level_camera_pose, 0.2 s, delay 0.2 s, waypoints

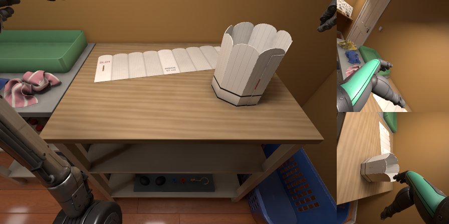R 382 140 342, 33 85 41, -78 0 62, 96, tips 15 -12 123, 21 106 124, 4 106 125, -13 107 122, -28 104 102. L -234 71 352, 35 18 92, 93 9 -37, 96, tips 15 12 123, 21 -106 124, 4 -106 125, -13 -107 122, -28 -104 102. Base. Head 0 36. Camera 1215, 0 75 67, 100 0 0
R596535335533585541422500562096t500500500i500500500m500500500r500500500l500500500 L441518338535518592593509463096t500500500i500500500m500500500r500500500l500500500 B500500500 E500500

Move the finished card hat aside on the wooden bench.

R595536337533584542422500562092t500507501i500493501m500492500r500492500l500495503 L441523341534518592593508464096
